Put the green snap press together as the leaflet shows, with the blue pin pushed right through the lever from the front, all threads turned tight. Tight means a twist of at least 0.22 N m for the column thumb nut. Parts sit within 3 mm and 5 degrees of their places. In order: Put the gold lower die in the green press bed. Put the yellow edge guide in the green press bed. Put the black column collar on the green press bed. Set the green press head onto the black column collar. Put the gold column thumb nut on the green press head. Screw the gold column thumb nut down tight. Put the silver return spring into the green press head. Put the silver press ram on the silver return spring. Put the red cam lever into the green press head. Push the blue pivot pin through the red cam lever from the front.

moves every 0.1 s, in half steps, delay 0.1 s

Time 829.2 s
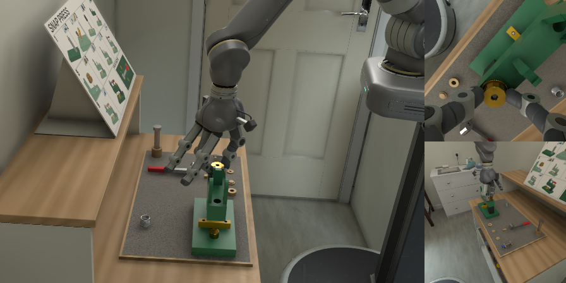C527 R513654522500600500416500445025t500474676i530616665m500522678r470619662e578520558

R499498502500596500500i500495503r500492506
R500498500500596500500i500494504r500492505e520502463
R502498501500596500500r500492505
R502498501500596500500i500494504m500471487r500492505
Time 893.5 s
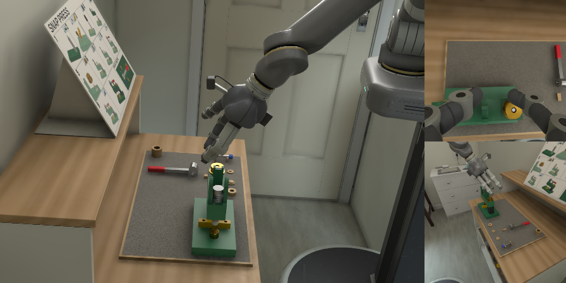C527 R506642517454589508509496600032t500472676i530621661m500527678r470624657e609518530

R469550592496502476500e411512542
R470550590496500476500e409514552
R469550592496500476500i500503497e405520559
R469550594496500476500
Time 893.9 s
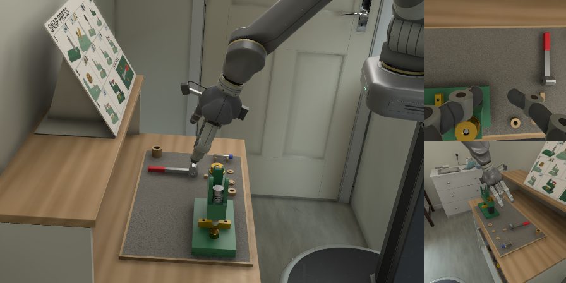C527 R499654538471596506509497600032t500472676i530619662m500527678r470624657e589521541

R469550592496500476500i500503497
R469550592496500476500i500503497
R471548588496500476500i500506494
R476544579497500479500
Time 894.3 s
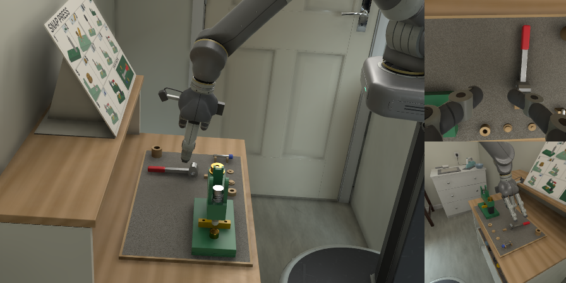C527 R493665558490599503509498600032t500472676i530617663m500527678r470624657e570531554

R481532558498500486500
R488520534497500492500
R494508517499500497500
hold
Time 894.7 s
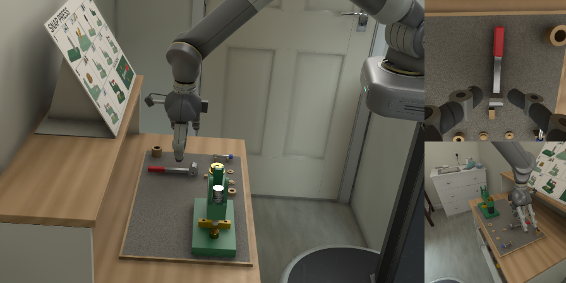C527 R489671569500600501508499600032t500472676i530619662m500527678r470624657e563537559

hold
hold
R500510500t500503500m500496500
R501522498500498500500m500495499
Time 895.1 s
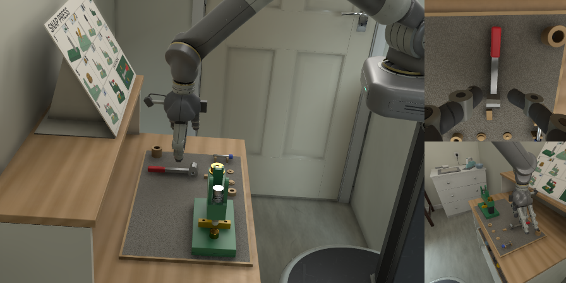C527 R489672569500600501509499600031t500472676i530619662m500527678r470624657e563538560

R501538498t500508498i500503497m500487496r500497502
R501548498500498500500t500502499i500506495m500497499r500500499
R502544501t500507498i500504497m500490497r500499501
R500534500t500498501i500506494m500504502r500503498
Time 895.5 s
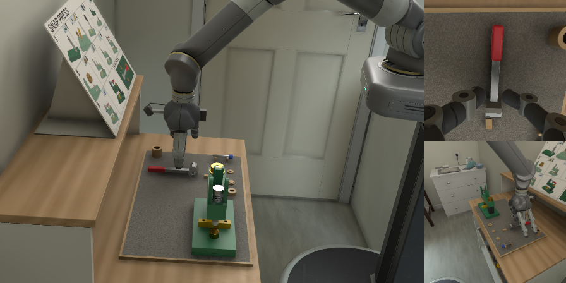C527 R489679569500600502507498600018t500477675i530618663m500518676r470622659e560542559

R500520500t500503500i500502498m500497500r500499501
R500510500t500498501i500503497m500506502r500500499
R502504501r500501498
Rt500498501
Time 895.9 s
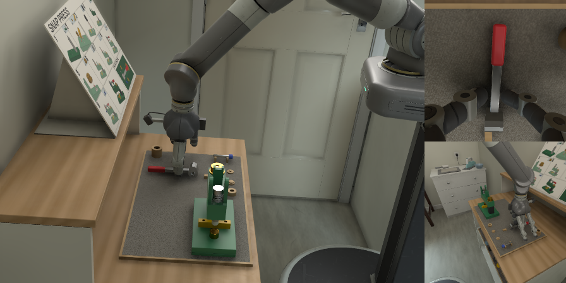C527 R489685569500600501507499600017t500478675i530624658m500518677r470620661e559546559

Rr500505496
hold
Rt500503500m500497500
Rt500505500m500496500
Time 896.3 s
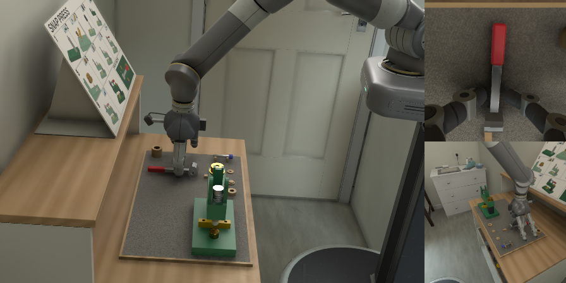C527 R489685569500600501507499600022t500476676i530625657m500521678r470622659e559546559

R499502502
R499504502500502500500t500505500m500496500
R499504502t500505500m500496500
R500504500t500505500
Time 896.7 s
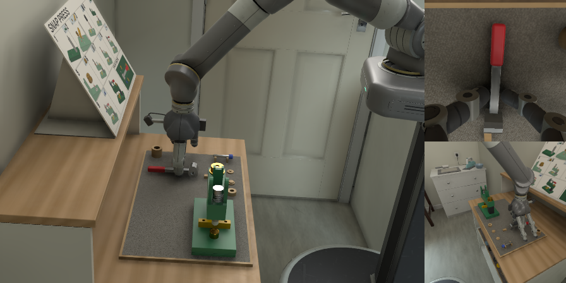C527 R489685569500600501508499600013t500481676i530625657m500518678r470623659e558546559

R500504500t500499500m500496500
Rt500501500m500500501
Rt500505498i500498502m500493497r500500499
Rt500510496i500493506m500487494r500496503
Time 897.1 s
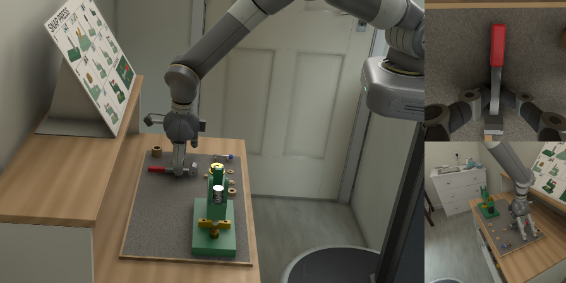C527 R489686569500600501508499600009t500482676i530625657m500515678r470623659e558546559

Rt500513495m500482492r500493506
R501502503i500492506r500493506
Ri500492506r500494504
Ri500492506r500495504
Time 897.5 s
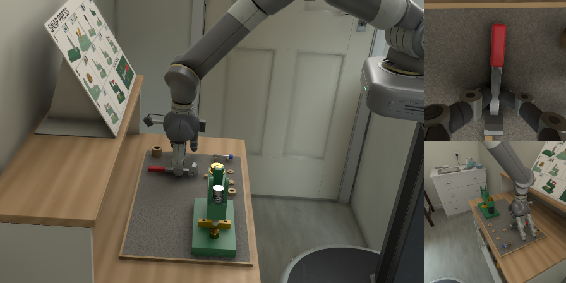C527 R489686569500600501508499600006t500484675i530616664m500514677r470613667e558546560

Ri500492505r500495503
Ri500492505r500494504
R499496502i500492505r500495503
R500488500501502498500i500492505r500495503
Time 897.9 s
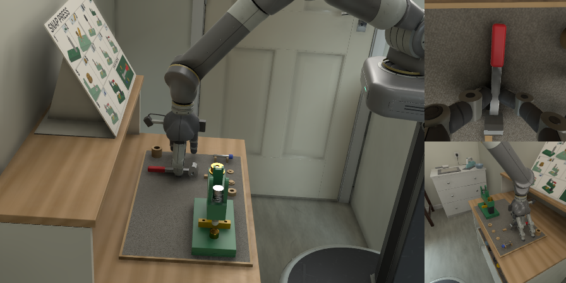C527 R489686569500600501508499600006t500484675i530606670m500514677r470606671e558546560

R503472488500508500500i500492505m500483492
R509454477502516501500
R514436462502524501500i500496502r500497501
R518426449499530502500
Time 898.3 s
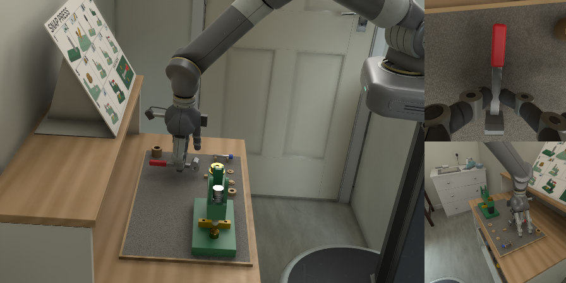C527 R491676565500600502520498598006t500484675i530599675m500514677r470603673e563540555

R521426437499534502500
R525428430500536500500i500498500r500496502
R524430427500536500500r500495502
R526430428502536501500i500498501
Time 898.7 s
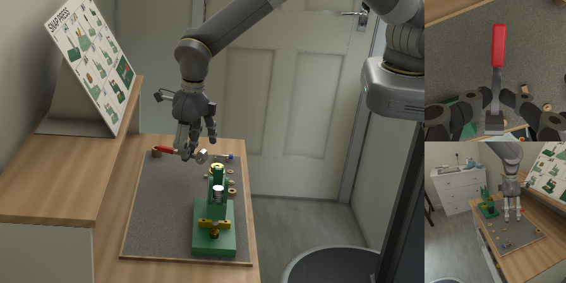C527 R495662551499600501543499590006t500484675i530596676m500514677r470600674e572533548

R525430430502536501500
R526430428500536500500m500482492r500498501
R524430427500536500500
R523430429500536500500
